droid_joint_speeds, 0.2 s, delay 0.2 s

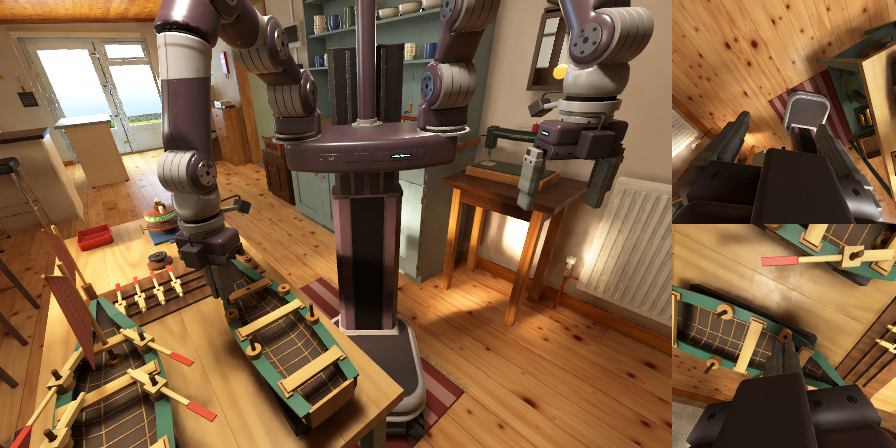R joints 15 52 1 108 0 20 0, 446 -290 171, 0 0 -100, -26 -97 0, 6. L joints 16 18 17 109 0 36 -16, 404 288 309, 0 0 -100, 0 -100 0, 94. Torso joints 820. Base. Camera 872 -42 519, -89 -7 -46, -4 100 -6

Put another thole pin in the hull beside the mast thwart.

[0.00, 0.12, 0.04, -0.08, 0.00, -0.08, 0.00, 0.93, 0.00, 0.00, 0.00, 0.00, 0.00, 0.00, 0.00, 0.00, 0.000, 0.000, 0.000, 0.00]
